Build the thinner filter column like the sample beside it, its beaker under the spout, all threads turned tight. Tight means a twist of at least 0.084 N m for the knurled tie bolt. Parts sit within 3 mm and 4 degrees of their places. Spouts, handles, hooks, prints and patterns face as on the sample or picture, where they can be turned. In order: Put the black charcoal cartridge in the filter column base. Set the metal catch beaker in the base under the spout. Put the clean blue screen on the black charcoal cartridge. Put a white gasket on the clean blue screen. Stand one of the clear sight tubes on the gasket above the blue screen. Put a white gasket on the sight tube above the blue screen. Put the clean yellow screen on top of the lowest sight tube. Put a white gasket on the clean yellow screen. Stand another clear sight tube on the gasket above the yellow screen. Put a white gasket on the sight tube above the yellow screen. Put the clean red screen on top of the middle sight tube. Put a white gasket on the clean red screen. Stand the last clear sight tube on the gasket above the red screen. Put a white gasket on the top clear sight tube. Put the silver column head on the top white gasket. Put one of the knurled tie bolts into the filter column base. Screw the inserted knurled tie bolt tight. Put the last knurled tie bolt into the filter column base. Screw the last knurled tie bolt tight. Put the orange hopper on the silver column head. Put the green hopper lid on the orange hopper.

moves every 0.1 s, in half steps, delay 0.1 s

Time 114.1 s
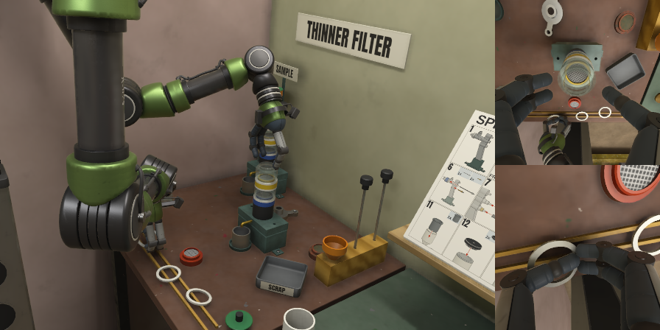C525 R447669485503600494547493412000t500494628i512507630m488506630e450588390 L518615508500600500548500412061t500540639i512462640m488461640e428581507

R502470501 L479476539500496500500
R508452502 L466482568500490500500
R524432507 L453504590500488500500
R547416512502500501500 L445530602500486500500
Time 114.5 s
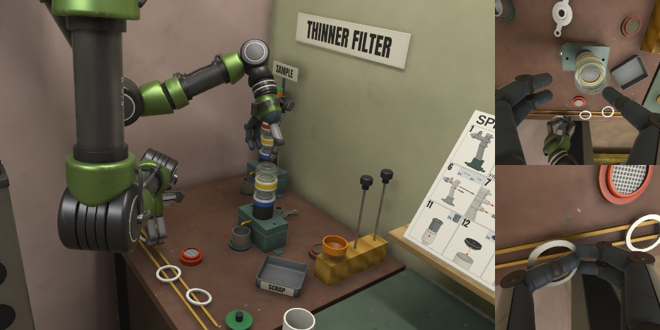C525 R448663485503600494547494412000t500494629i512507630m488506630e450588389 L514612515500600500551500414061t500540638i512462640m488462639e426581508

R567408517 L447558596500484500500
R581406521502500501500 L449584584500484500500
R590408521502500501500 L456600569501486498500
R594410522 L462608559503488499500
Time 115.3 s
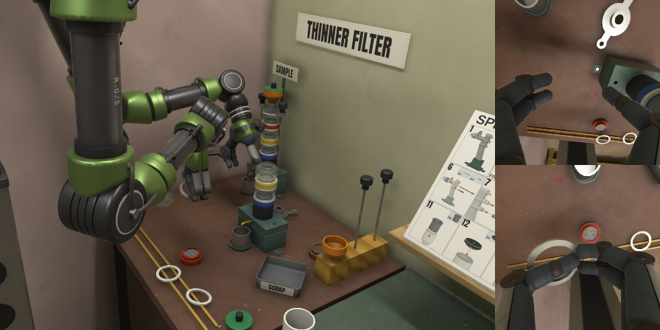C525 R476634492501600497547497412000t500494629i512507630m488506630e447589399 L502638538500600500562500421061t500540638i512462640m488462639e415585512

R603420522502500501500
R605422524
R608430523502500501500
R611436525
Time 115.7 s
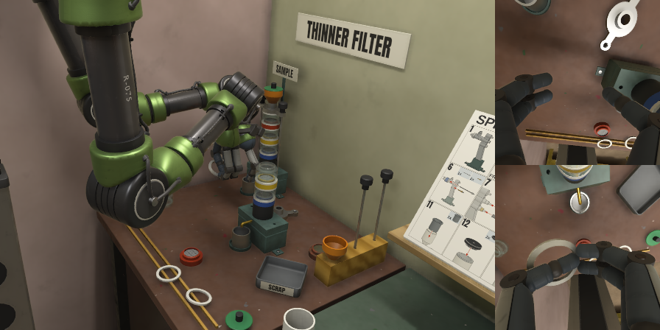C525 R493621496500600498547498412000t500494629i512507630m488506630e454589411 L501641539500600500562500422061t500540638i512462640m488462639e414585512

R614446524503500499500
R612458523503500499500
R599474518
R576492513
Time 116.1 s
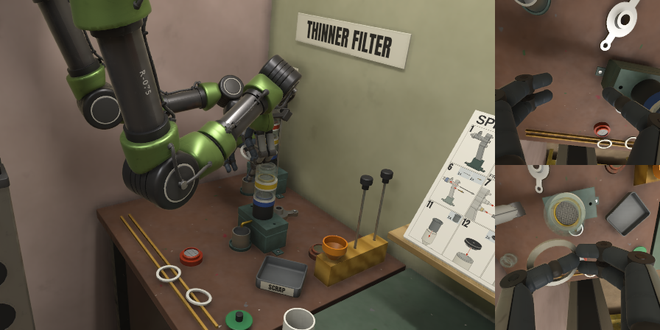C525 R512612501500600500547500412000t500494629i512507630m488506630e465587423 L501641539500600500562500422061t500540638i512462640m488462639e414585512

R549502508
hold
R509502501
hold
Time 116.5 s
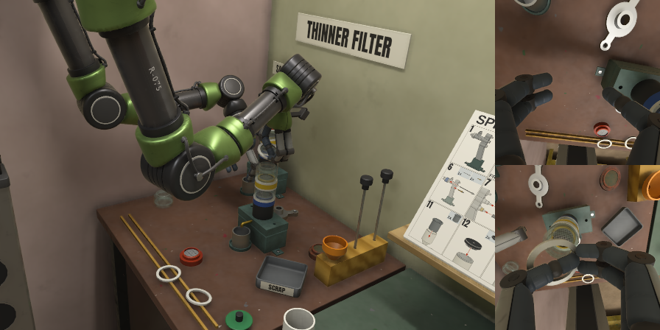C525 R521612502500600500547500412000t500494629i512507630m488506630e472584428 L501641539500600500562500422061t500540638i512462640m488462639e414585512

hold
R498498499502500501500
hold
hold
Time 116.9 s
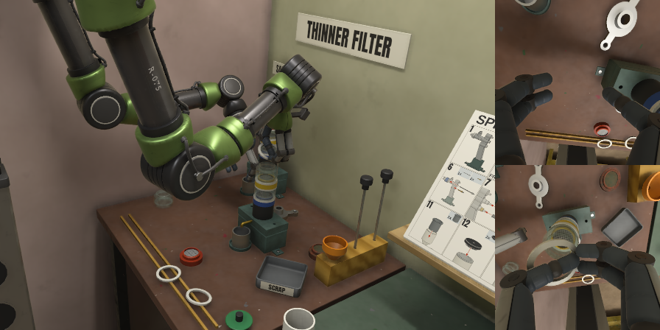C525 R521612502500600500547500412000t500494629i512507630m488506630e472584428 L501641539500600500562500422061t500540638i512462640m488462639e414585512

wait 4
R497500498
hold
hold
hold
R497502501484500495500
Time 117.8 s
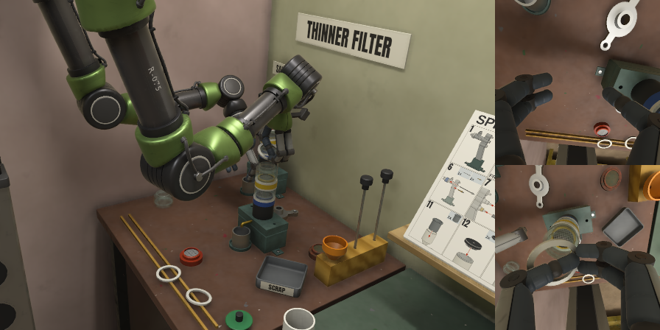C525 R521612502500600501547501412000t500494629i512507630m488506630e472584428 L501641539500600500562500422061t500540638i512462640m488462639e414585512

R497508501469500489500
R498514503462500486500
R498516503462502486500
R497518501473502491500
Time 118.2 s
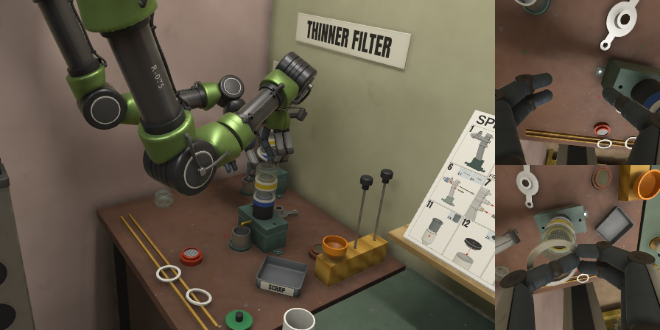C525 R521614502504599487547487413000t500494629i512507630m488506630e473583432 L501641539500600500562500422061t500540638i512462640m488462639e414585512

R498518499
R498514496
L498498496
hold
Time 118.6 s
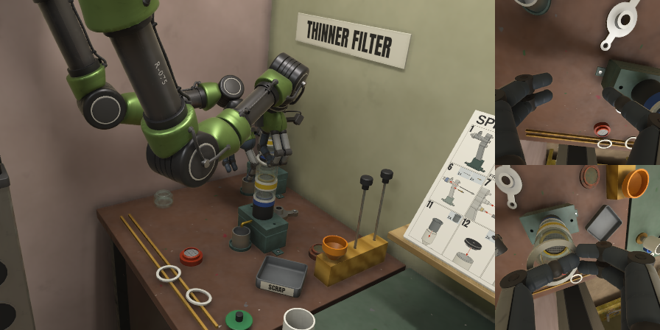C525 R521617502508597476545475415000t500494629i512507630m488506630e473582435 L501641539500600500562500422061t500540638i512462640m488462639e414585512

R499500497
hold
hold
Ri500499499m500498498
Ri500501500m500501500
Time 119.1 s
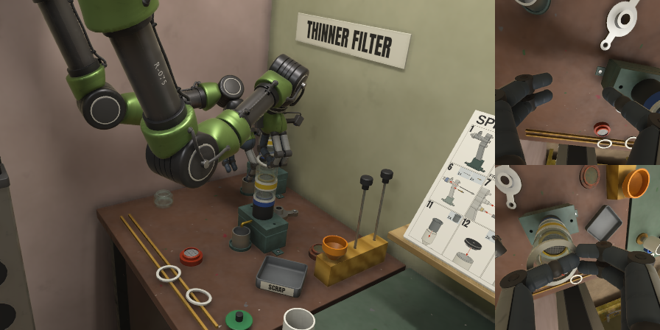C525 R521617502508597476545475414000t500494629i512507630m488506630e473582435 L501641539500600500562500422061t500540638i512462640m488462639e414585512

Rt500498500i500502500m500502500
Rt500497500i500503500m500503500
Rt500495500i500504500m500504500
Rt500492500i500506500m500507500
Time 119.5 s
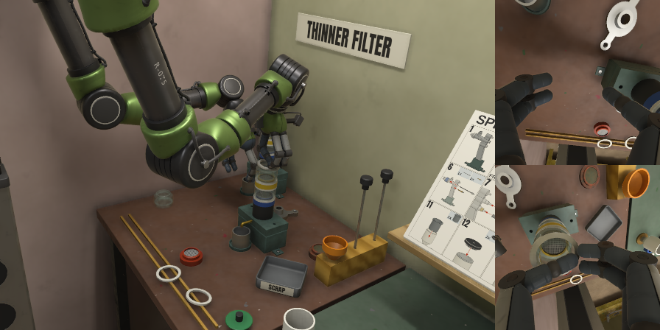C525 R521617502508597476545475414000t500492629i512509630m488509630e473582435 L501641539500600500562500422061t500540638i512462640m488462639e414585512

hold
hold
hold
hold
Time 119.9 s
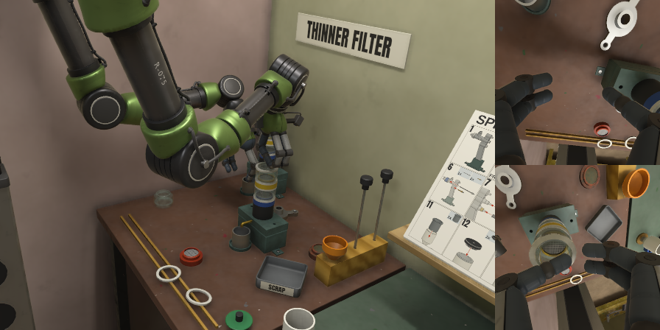C525 R521617502508597476545475414013t500484629i512514630m488515630e473582435 L501641539500600500562500422061t500540638i512462640m488462639e414585512

R498492499
R498482499i500501500
R498472499
R498468499
R498474499
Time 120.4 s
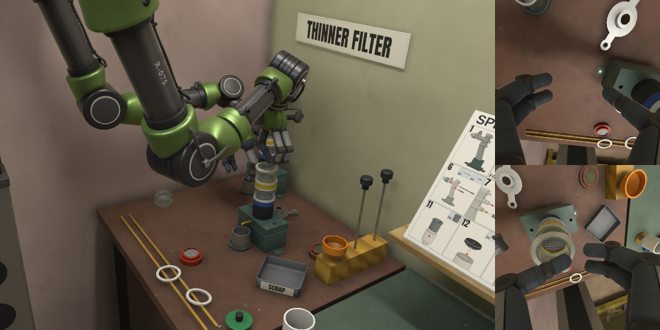C525 R521614502508597476545475414014t500484629i512515630m488515630e473582435 L501641539500600500562500422061t500540638i512462640m488462639e414585512

R499482497
hold
hold
hold
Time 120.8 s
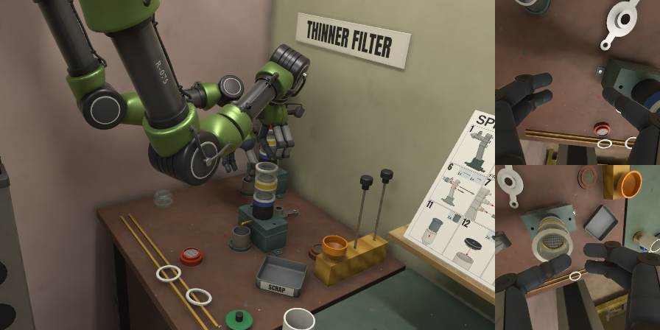C525 R521612502508597476545475414014t500484629i512515630m488515630e474582436 L501641539500600500562500422061t500540638i512462640m488462639e414585512

R492492490500502500500 L493492489500502500500
R486486477502504501500 L487486476500504500500
R470488454506512501500 L473490449500508500500
R456496429511518502500 L462500423500514500500
R444508408512524503500 L450512400500516500500
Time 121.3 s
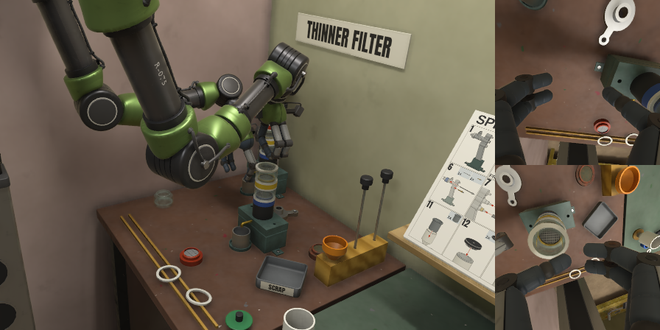C525 R519610499507597477543476413014t500484629i512515630m488515630e472583433 L500639536500600500561500420061t500540638i512462640m488462639e412586510

R436514396512528503500 L445520390500518500500
R432518391512528503500 L443526386500520500500
R432520391514530504500 L443530386498520499500
R431524393515530502500 L443534386498520499500
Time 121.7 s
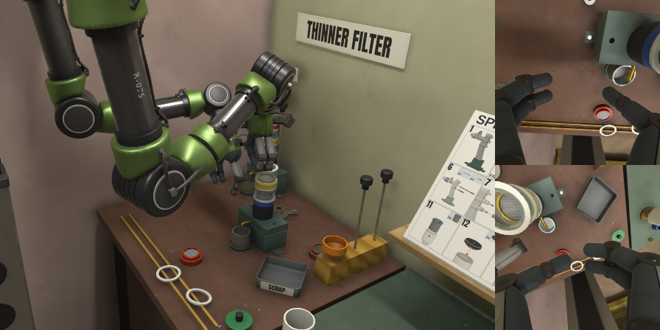C525 R509612483502599484530484406014t500484629i512515630m488515630e460588417 L491642518500600500552500415061t500540638i512462640m488462639e401589503

R433526394513530501500 L443538386498518499500
R433532394514528499500 L444544387500520500500
R434538397513528498500 L446548388500520500500
R437544404513526498500 L450554397500518500500
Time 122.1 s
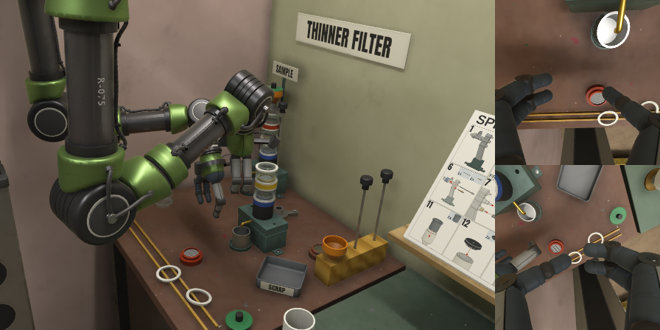C525 R498617466499600492514492401014t500484629i512515630m488515630e440588397 L482649499500600500542500409061t500540638i512462640m488462639e389589499

R443548412510524499500 L454558407498516499500
R458546435508518498500 L466554433498512499500
R470542456505512499500 L477548456
R486528477 L489532479
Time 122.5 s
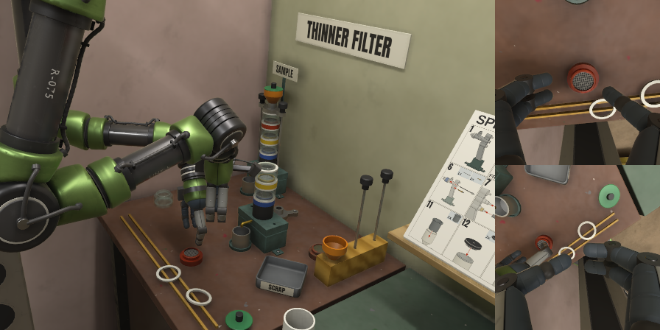C525 R488625451499600499499499400014t500484629i512515630m488515630e419581384 L474658483500600501533500406061t500540638i512462640m488462639e383589499

hold
L499504497
hold
hold
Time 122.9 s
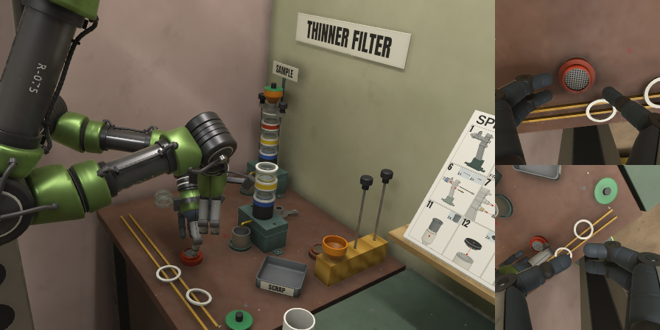C525 R486628448500600500497500400014t500484629i512515630m488515630e414579382 L473662481500600500532500405061t500540638i512462640m488462639e382589499

R497500501
hold
hold
L497512501
L496526502
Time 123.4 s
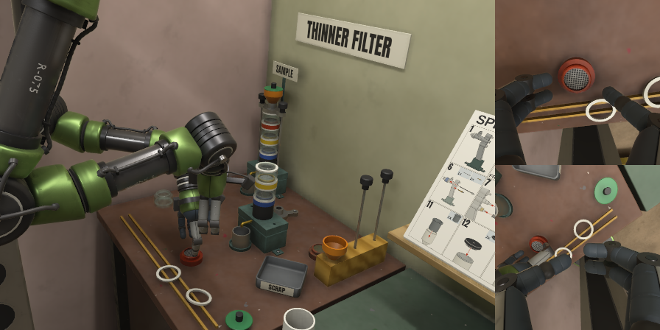C525 R486628448500600500497500400014t500484629i512515630m488515630e415579382 L472662481500600500532500405061t500540638i512462640m488462639e382589499

L496542502
L499548502
L499546502
L500536500
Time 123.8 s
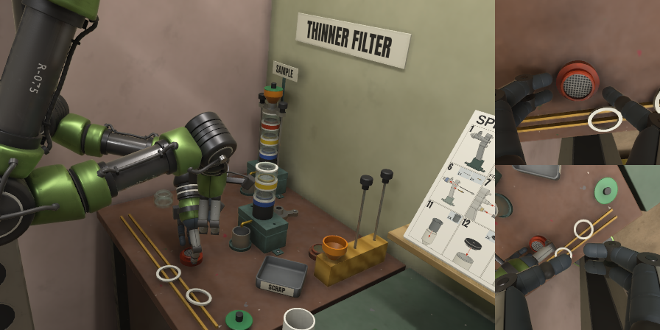C525 R486628448500600500497500400014t500484629i512515630m488515630e415579382 L472669481500600500532500405061t500540638i512462640m488462639e383589499

L498522499
hold
hold
L497504501
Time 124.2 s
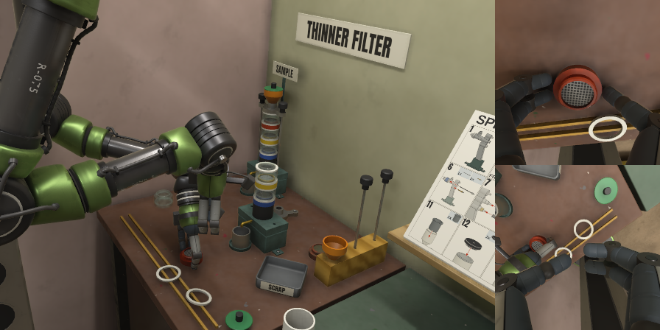C525 R486628448500600500497500400014t500484629i512515630m488515630e415578382 L472672481500600500532500405061t500540638i512461639m488461639e385589499

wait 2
L497506501t500495493i500505493m500505493
L497508501
L500506500t500495493i500505493m500505493
Lt500500501i500500501m500505497
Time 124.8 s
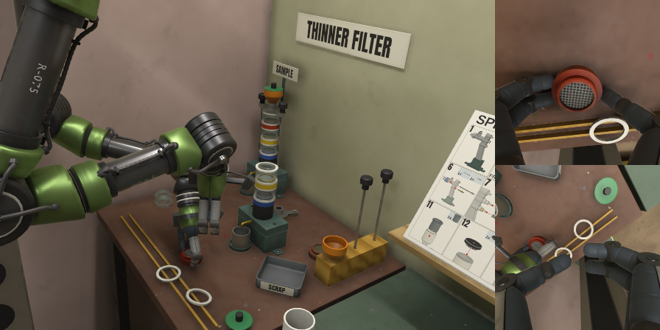C525 R486628448500600500497500400014t500484629i512515630m488515630e415579382 L472673481500600500532500405053t500536632i512465633m488466633e385589499

L498488499t500497501i500502501m500501501
R498498499 L500472500t500494500i500504501m500502502
R492494502 L505442503t500491498i500505499m500503501
R481494505 L515416509m500505499
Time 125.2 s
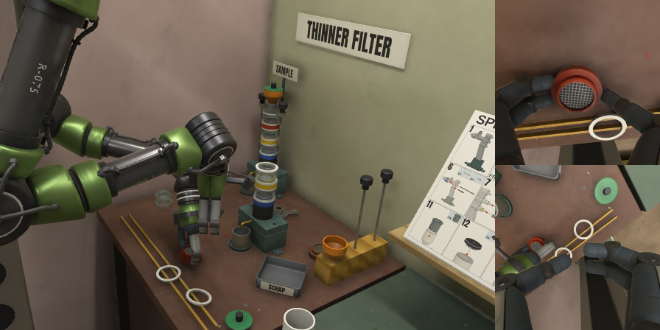C525 R486628448500600500497500400014t500484629i512515630m488515630e415578382 L473669481500600500532500405051t500534632i512466634m488466633e384589499

R463512511 L531394519500496500500t500494498i500506498
R446538516 L545384527500494500500
R427566521 L557380534500492500500
R416582527 L562380537500492500500
